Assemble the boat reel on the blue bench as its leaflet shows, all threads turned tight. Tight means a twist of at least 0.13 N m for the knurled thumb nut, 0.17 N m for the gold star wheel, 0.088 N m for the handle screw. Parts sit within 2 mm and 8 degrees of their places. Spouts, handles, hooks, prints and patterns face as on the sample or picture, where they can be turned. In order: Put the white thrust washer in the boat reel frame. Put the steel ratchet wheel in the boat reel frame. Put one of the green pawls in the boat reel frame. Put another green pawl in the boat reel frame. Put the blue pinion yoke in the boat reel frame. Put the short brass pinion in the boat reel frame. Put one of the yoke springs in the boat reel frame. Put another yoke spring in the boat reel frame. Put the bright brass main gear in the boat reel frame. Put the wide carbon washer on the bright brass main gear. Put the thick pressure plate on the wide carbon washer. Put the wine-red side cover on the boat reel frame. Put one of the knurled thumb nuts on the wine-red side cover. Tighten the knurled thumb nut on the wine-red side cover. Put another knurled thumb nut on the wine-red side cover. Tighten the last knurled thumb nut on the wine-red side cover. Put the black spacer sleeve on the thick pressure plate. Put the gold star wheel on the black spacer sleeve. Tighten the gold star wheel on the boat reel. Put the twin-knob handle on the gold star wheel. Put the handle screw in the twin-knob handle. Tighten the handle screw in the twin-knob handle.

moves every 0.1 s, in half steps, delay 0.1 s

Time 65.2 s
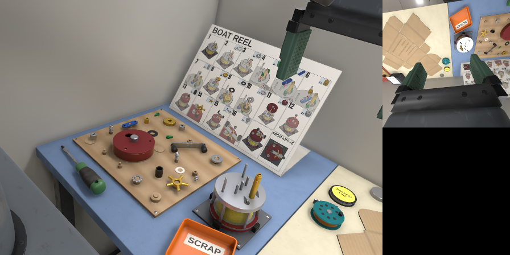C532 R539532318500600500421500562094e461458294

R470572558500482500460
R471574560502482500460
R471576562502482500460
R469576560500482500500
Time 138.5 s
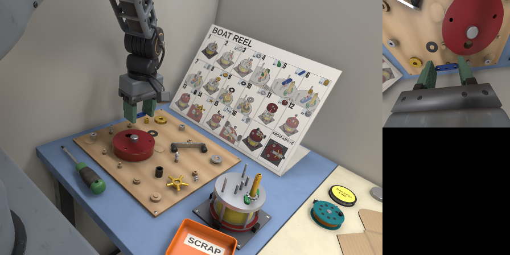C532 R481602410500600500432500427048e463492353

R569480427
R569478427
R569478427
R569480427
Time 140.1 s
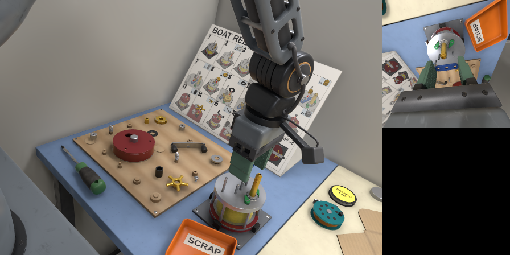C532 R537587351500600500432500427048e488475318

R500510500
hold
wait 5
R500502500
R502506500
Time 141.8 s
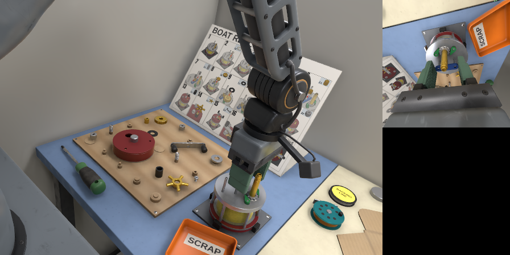C532 R538593351500600500432500427048e491479320

R500510500
R500510500
R500510500
R500510500
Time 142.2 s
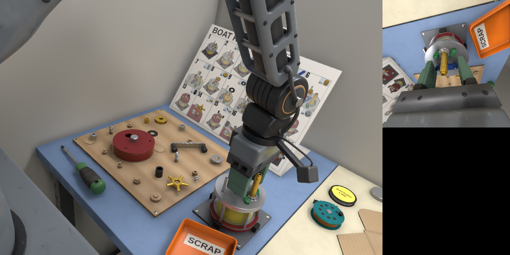C532 R537596351500600500432500427048e492480321

R500508500
R500506500
R500504500
hold
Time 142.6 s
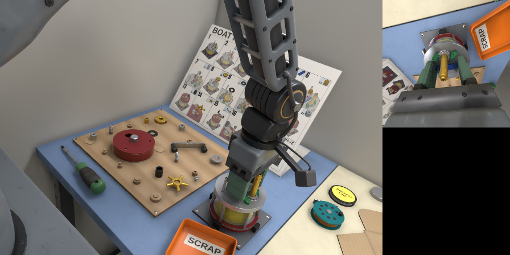C532 R537597351500600500432500427048e493481321

hold
R500500500500498500510
R500500500500498500504
hold
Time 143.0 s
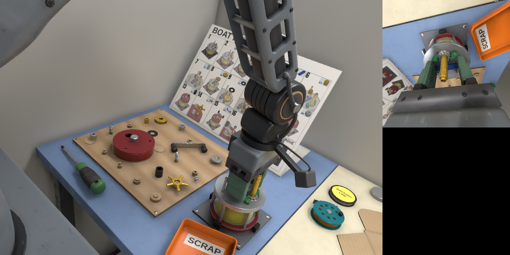C532 R537598351500600500432500427048e493481321

hold
hold
hold
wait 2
R500490500
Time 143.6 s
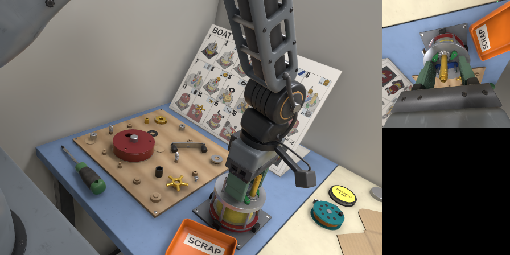C532 R537598351500600500432500426052e493481321

R500476500
R500454500
R497442503500498502500
R479458525500488500500
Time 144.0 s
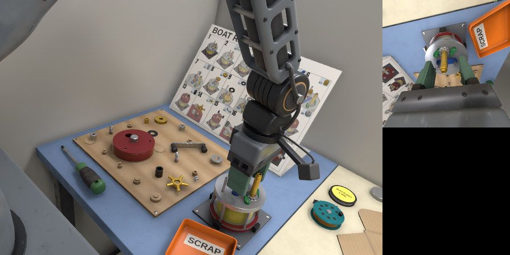C532 R537594351500600500432500426052e491478320

R461484552500474500473
R452504566500466500500
R448514569500464500500
R447518572500464500500
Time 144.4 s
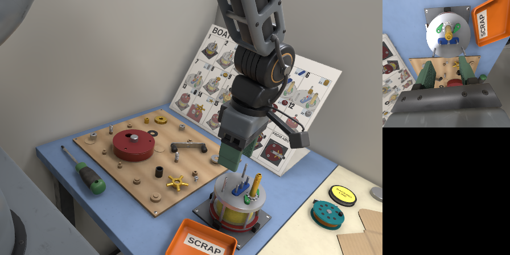C532 R530587360500600500445500416052e485476322

R445516572500464500500
R445516572500464502500
R446518570502464502500
R447518572502464500500
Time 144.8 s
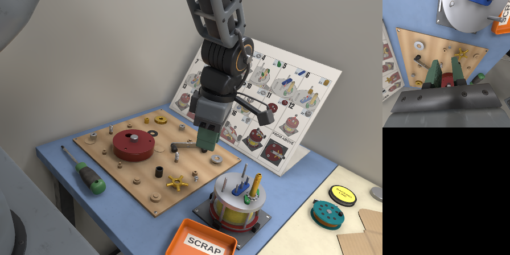C532 R520590374500600499467500405025e481479331

R447516572500464500500
R445516572500464500500
R447518572502462502500
R446518570502462502500
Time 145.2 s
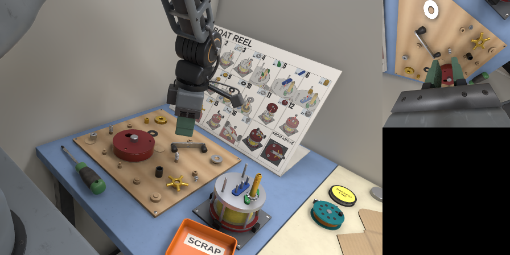C532 R506595392500600500498500400025e476484341

R446516570500464500500
R447516572500464500500
R447518572500464500500
R446518570502464500500
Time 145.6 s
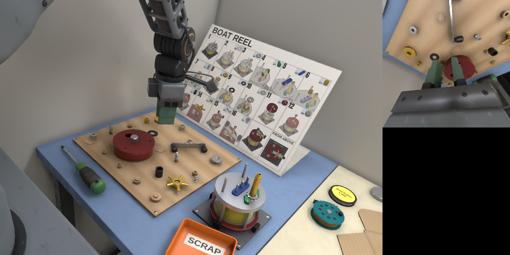C532 R494599408500600500527500404025e471491350

R449516565502466500500
R457516555500472502500
R467518544500478502500
R480520527502486500500
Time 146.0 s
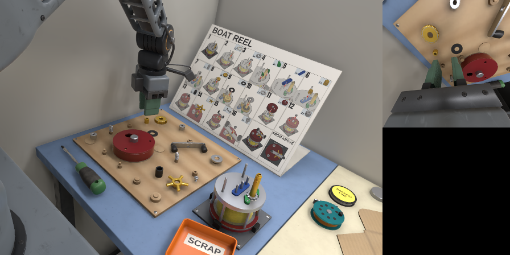C532 R483603422500600500550500413025e465500357

R491518512502494500500
R497510505
R500502502
R500500500500500500500
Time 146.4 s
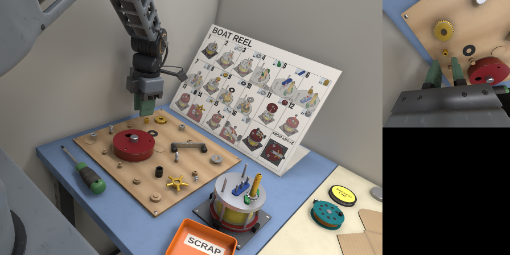C532 R480606426500600500556500417025e464504360

hold
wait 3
R502504500
R502510500
R502518498500498500500
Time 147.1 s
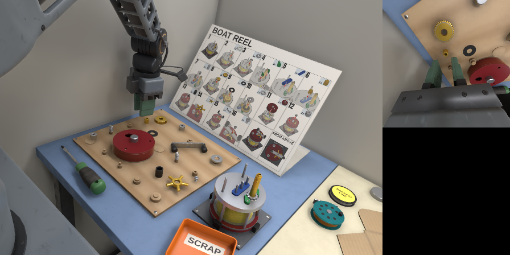C532 R480607426500600500556500417025e464504360

R500522498
R500520500
R500518502
R500512500
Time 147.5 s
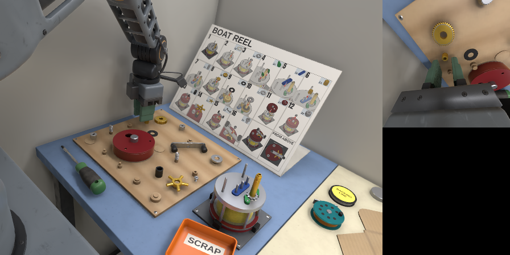C532 R480610425500600500556500417025e464507361

R500506500
hold
hold
R500500500500500500484
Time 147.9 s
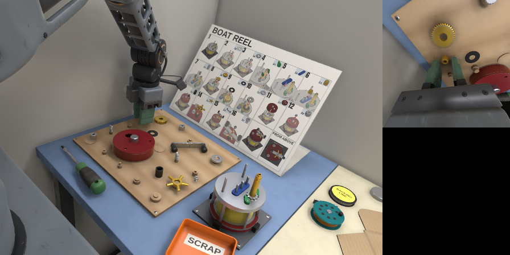C532 R480613425500600500556500417025e464508361

hold
hold
hold
hold
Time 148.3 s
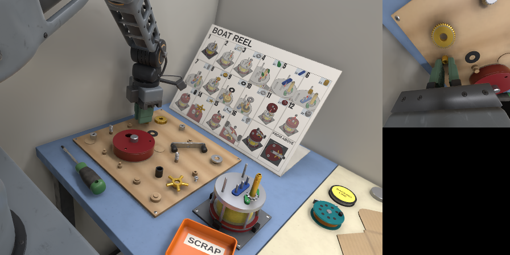C532 R480613425500600500556500417013e464508361

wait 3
R502490500
R503478495
R515464478500504500500
R529458458500508500500
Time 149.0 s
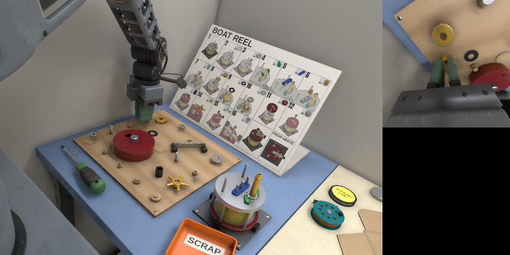C532 R480611425500600500556500417012e464507361

R545460436500512500500
R556468422498514500500
R560470414498514500500
R562468414500514500500
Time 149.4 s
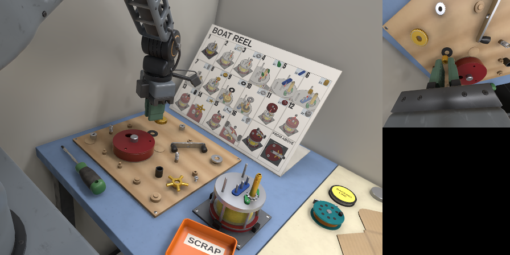C532 R490602412500600500549501413012e469494353

R560468414500514500500
R560470414498514500500
R560470414498514498500
R562468414498514498500
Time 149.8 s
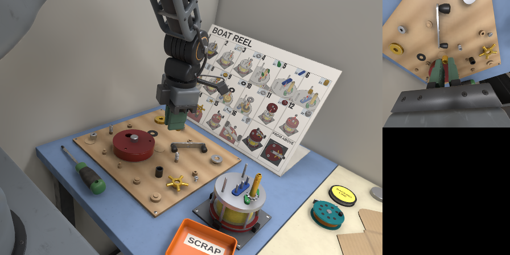C532 R503595394499600501540501408012e475484341

R560468414500514500500
R560470414500516500500
R560468414498514500500
R560468414498514500500
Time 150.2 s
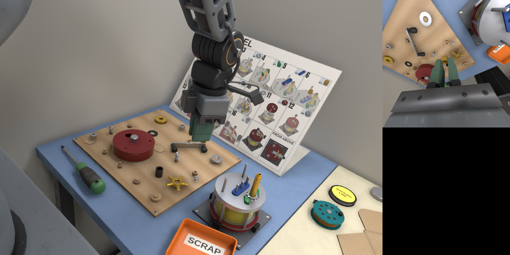C532 R517588375500600501529501404012e479476329

R560470414498514500500
R558476421500514498500
R544498441500510498500
R528522463498506500500
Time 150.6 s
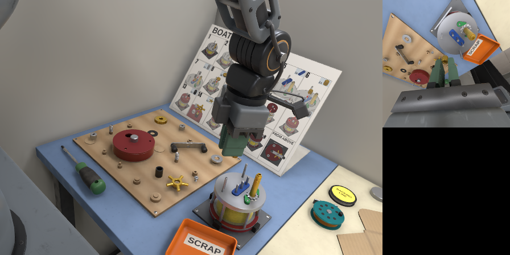C532 R528582358499600500520501402012e482472318

R512530483
R505524495
R500512500
hold
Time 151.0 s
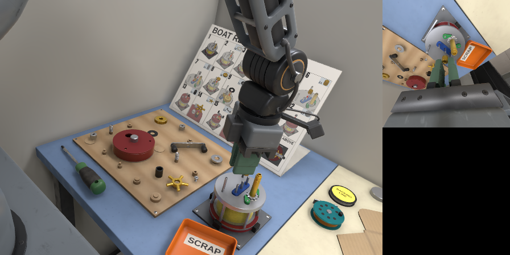C532 R534587351499600500516500401012e486474318

hold
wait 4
R500502500
R500506500
R500508500
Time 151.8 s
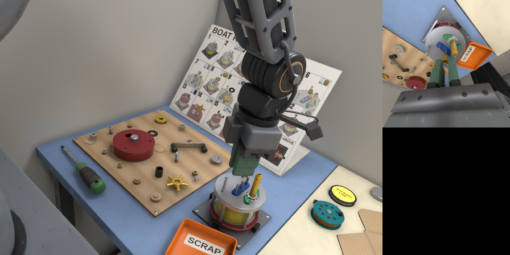C532 R534587351500600500516500401012e487474318

R500510500
R500510500
R502510502
R502510502
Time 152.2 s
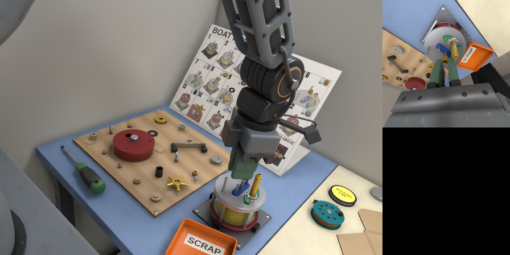C532 R533589351500600500516500401012e488475319

R500510500
R498510498
R500510498
R500510500
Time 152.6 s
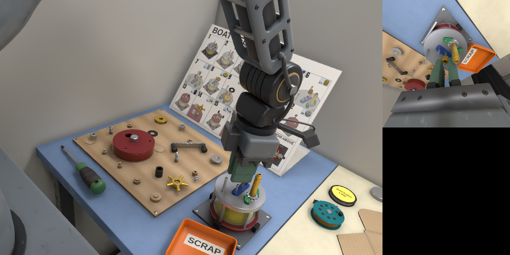C532 R534591351500600500516500401012e489477320

R500506502
R500504500
hold
R500500500
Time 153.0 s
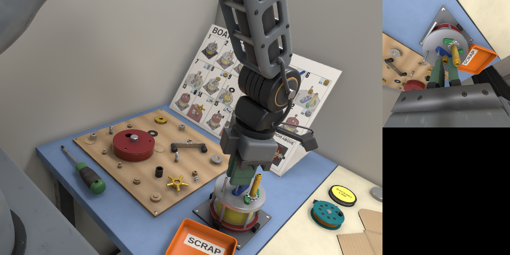C532 R534593351500600500516500401012e489477320

hold
hold
R500500500500500500510
R500500500500500500509
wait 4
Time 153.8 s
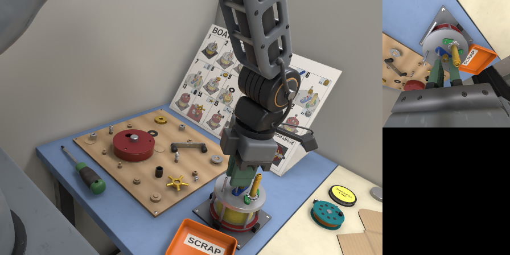C532 R534593351500600500516500401020e489477320

hold
hold
R500490500
R500478500
R500458500
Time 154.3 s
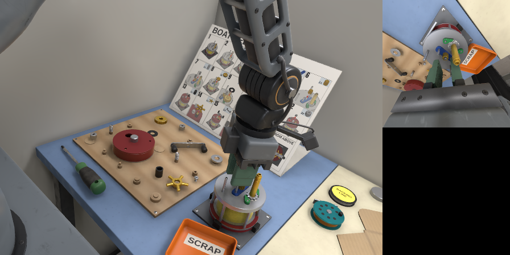C532 R534592351500600500516500401021e489477320

R497446503
R475454518500492500500
R453474535500482500500
R435498550500476500500
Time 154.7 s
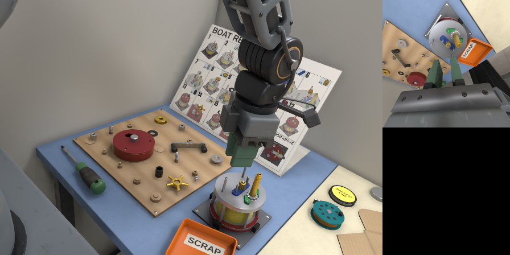C532 R530582354500600500520500402021e483472317

R425516556500472500500
R421524559500470500500
R419524559500468502500
R420524561502468502500
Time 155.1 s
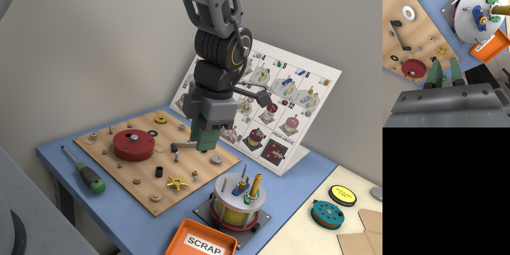C532 R513585366500600499541499409021e477471323

R419524559502470500500
R419524559500470500500
R422522561500470502500
R422522561500470502500
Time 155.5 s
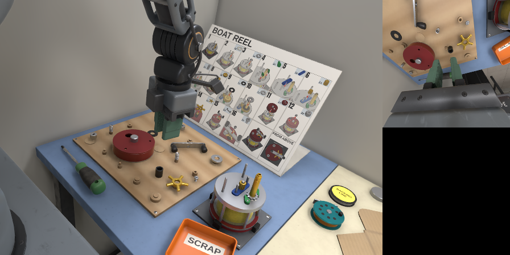C532 R496590379500600500561500421021e471474332

R420522561502470500500
R419524559502470500500
R422524561500470502500
R423522559500472502500
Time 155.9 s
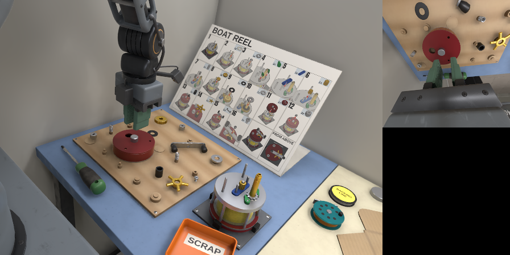C532 R480595391500600500576500435021e463478341

R427522556500472500500
R439522547500476500500
R455522535500484502500
R474520520502490502500
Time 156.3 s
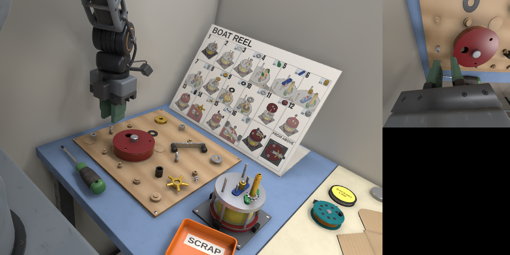C532 R463601404500600499588500453021e456484349

R488516509
R497510503
R500504500500500500500
R502500500
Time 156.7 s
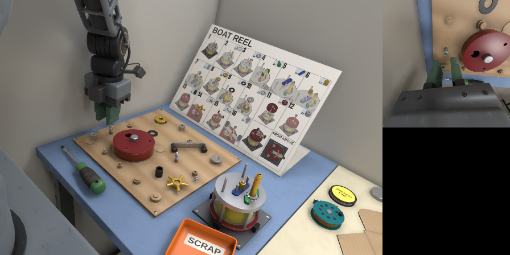C532 R460603405500600500590500456021e454487352

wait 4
R500502500
R500506500
R502510500
R502512500
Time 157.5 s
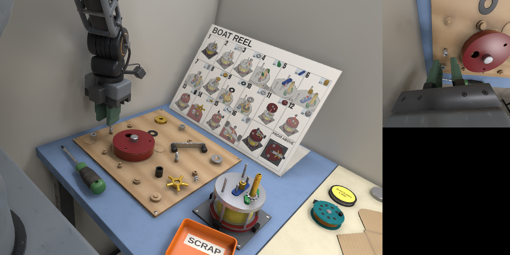C532 R460604405500600500590500456021e454488352

R500512500
R500510500
R500510500
R502512500
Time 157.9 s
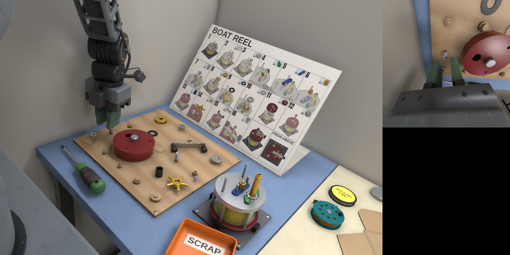C532 R461606405500600500590500456021e454489353

R500512500
R500510500
R500508500
R500506500
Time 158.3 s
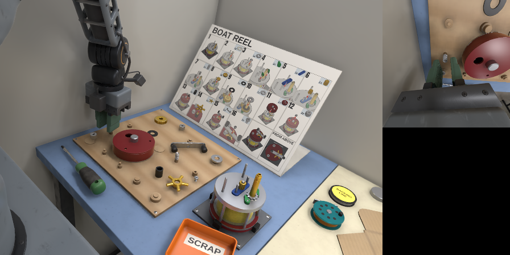C532 R461609405500600500590500456021e454491354

hold
hold
R500500500500500500486
hold
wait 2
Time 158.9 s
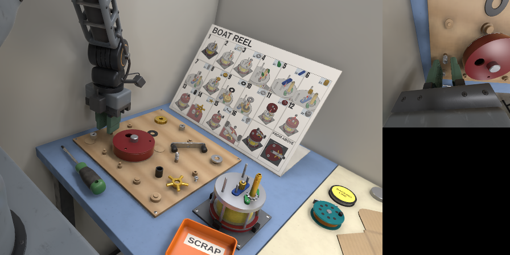C532 R461610406500600500590500456021e454492355

hold
hold
hold
hold
R500490500
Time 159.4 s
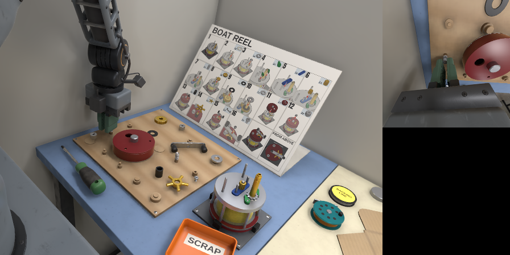C532 R461610405500600500590500456008e454492355

R502478498
R512464489500504500500
R524456480500512500500
R545460463500522500500
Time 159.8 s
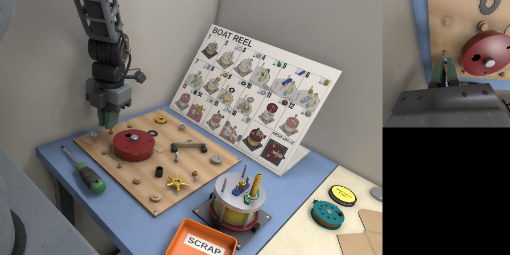C532 R462606405500600500589500455008e455488352

R562470449500530500500
R571476443500534500500
R573478440498534500500
R573478440498534500500
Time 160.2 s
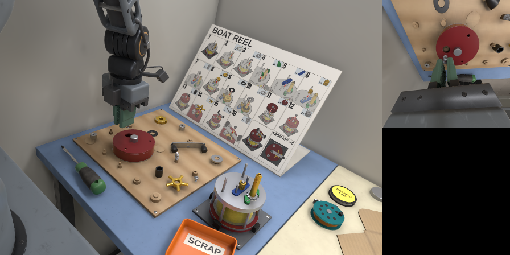C532 R474598395500600501578501437008e461481344

R573476440500536500500
R572476438500536498500
R573478440500534498500
R574478440498534500500
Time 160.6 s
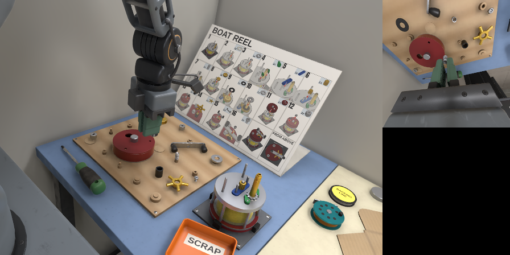C532 R490593382500600501558501419008e468475335

R574478440498536500500
R573478440500536500500
R571476441500534498500
R573476440498534498500
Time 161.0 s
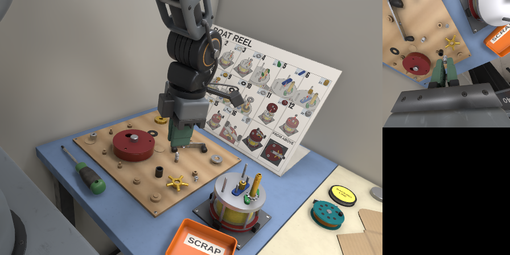C532 R504589370499600500538501407008e474472326

R573478442498534500500
R571480443500534500500
R566482446500532498500
R552496457500526498500
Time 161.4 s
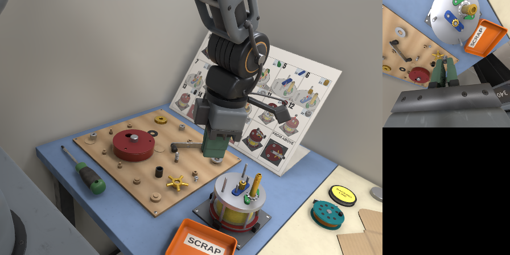C532 R522583356499600500509500400008e479470318

R536514471500518500500
R519522485
R507520496
hold
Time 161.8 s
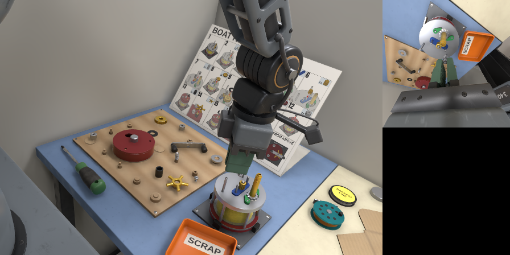C532 R530584349499600501495501400008e484472316

R498504500
hold
R500500500
hold
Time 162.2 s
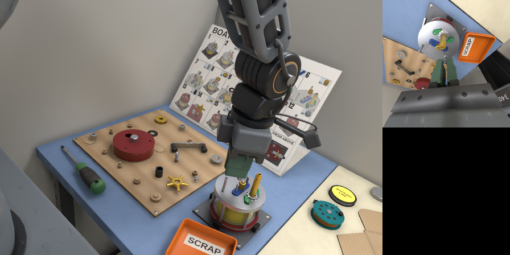C532 R530586349500600501495501400008e484472316

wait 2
R500502500
R500504500498502500500
R502508502
R502510502500500500500
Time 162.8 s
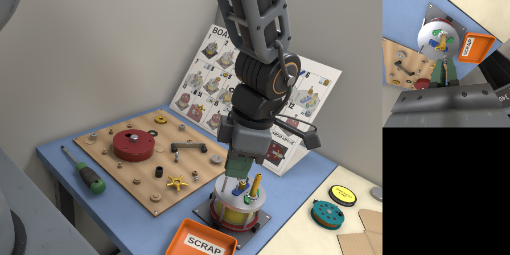C532 R531587349500600500494500400008e485473317

R500510500
R500510498
R500510500
R500510500
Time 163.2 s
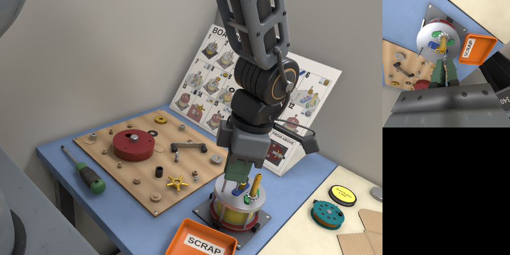C532 R531589349500600500494500400008e486474317

R500510500
R500510500
R500510500
R500510500
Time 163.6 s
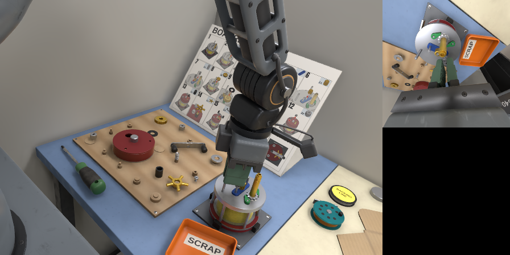C532 R531591349500600500494500400008e487475318

R500510500
R500510500
R500508500
R500506500
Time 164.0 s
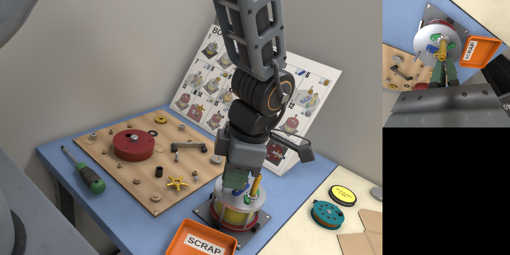C532 R531594349500600500494500400008e488476319

hold
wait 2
R500502500500500500504
hold
hold
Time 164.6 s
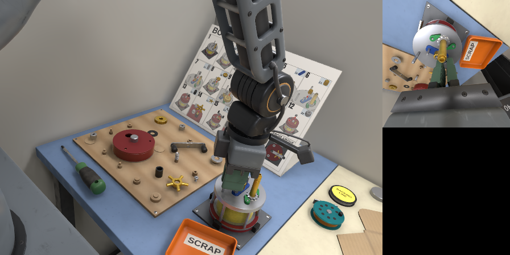C532 R531594349500600500494500400008e489476319

hold
hold
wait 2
R500490500
R500476500
